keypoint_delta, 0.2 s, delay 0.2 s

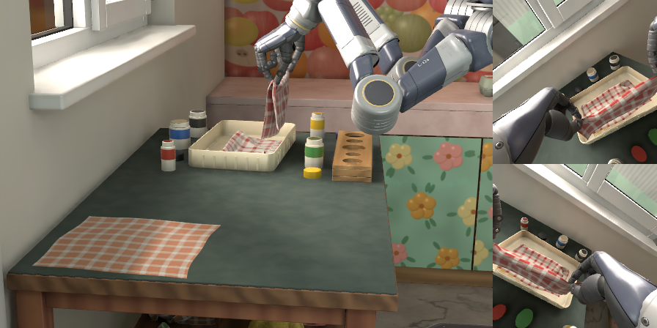R 103 298 2014, -3 99 -13, -98 0 22, 0, tips 12 42 123, 19 52 124, 6 45 63, -10 43 56, -22 41 51. L 62 298 1822, 2 99 13, 98 0 -21, 0, tips 17 -40 123, 20 -52 124, 6 -45 63, -10 -43 56, -22 -42 51. Base. Camera 1278, 0 26 97, 100 0 0

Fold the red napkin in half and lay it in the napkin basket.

R500500498499500501499500501t505516494i501484492m500500500r500500500l501499501 L500500498499500501499500501t500484494i499516492m500500500r500500500l500500500 B500501500
